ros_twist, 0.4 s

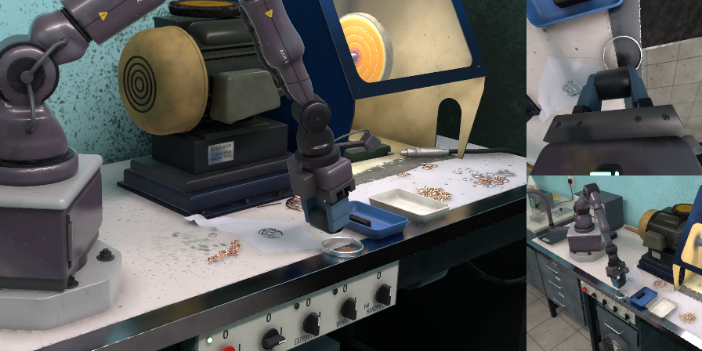R 410 206 59, 18 18 -97, 69 -72 0, 43. Camera 359 -1096 528, -4 95 -30, 100 5 3

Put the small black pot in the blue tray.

twist: {linear: {x: 0.128, y: 0.205, z: 0.016}, angular: {x: 0.01, y: 0.00, z: 0.02}}
gripper: {position: 0.038}
